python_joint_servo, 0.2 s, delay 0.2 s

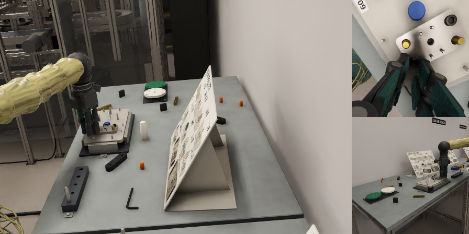R joints 113 78 64 128 -88 -85 32, 550 -385 72, 1 0 -100, 28 -96 0, 16. Torso joints 614. Base. Camera 227 -1653 672, 42 80 -42, 86 -50 -8
arm.servo_j([1.981, 1.359, 1.125, 2.235, -1.535, -1.475, 0.567])
arm.gripper.move(0.016)
torso.move(0.614)
base.move(0.000, 0.000, 0.000)

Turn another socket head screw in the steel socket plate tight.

arm.servo_j([1.981, 1.362, 1.127, 2.206, -1.532, -1.483, -0.233])
arm.gripper.move(0.015)
torso.move(0.612)
